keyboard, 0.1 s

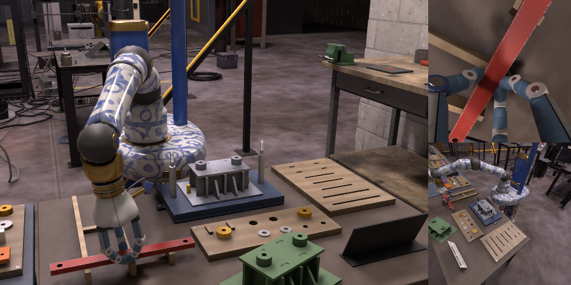R -181 524 800, 13 99 5, 35 0 -94, 15, tips 0 -32 146, 5 4 146, -6 4 145. Base. Camera 1388, 0 33 94, 100 0 0

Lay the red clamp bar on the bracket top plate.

> d1 r3 z3
